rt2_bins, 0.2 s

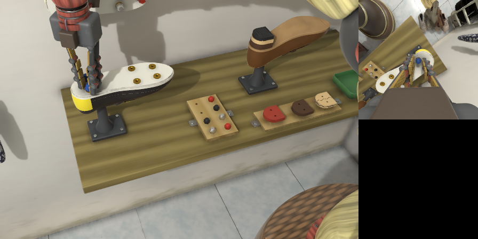R 645 264 191, 0 0 -100, 67 75 0, 22. Camera -60 391 787, 61 -32 -72, -45 -89 1

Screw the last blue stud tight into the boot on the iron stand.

0 128 128 128 128 128 128 237
